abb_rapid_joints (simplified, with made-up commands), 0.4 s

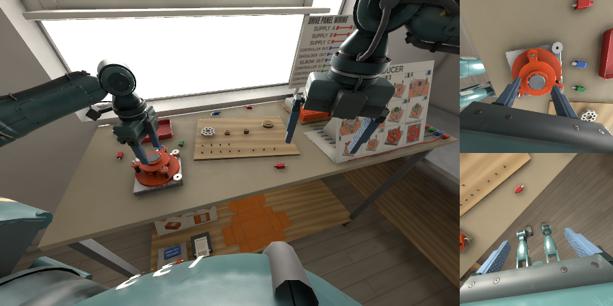R joints 115 30 -91 102 -67 96 -107, 408 -86 219, 0 0 -100, 0 -100 0, 110. L joints 76 72 -66 115 90 -101 -39, 393 336 102, 1 0 -100, 99 16 1, 62. Torso joints 396. Base. Camera 109 22 430, 71 19 -68, 26 -97 0
T_ROB_R: MoveAbsJ [114.7,29.7,-91.5,101.9,-66.7,96.0,-106.9], v10, fine, tool0;
T_ROB_R: g_MoveTo 110.0;
T_ROB_L: MoveAbsJ [75.6,72.4,-66.0,115.4,90.2,-100.7,-38.8], v10, fine, tool0;
T_ROB_L: g_MoveTo 62.4;
Set_torso [396.4];
Set_base [0.0,0.0,0.0];

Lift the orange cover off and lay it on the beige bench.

T_ROB_L: MoveAbsJ [74.8,72.8,-66.4,115.3,89.5,-99.7,-39.0], v20, fine, tool0;
Set_base [0.0,-0.1,0.0];
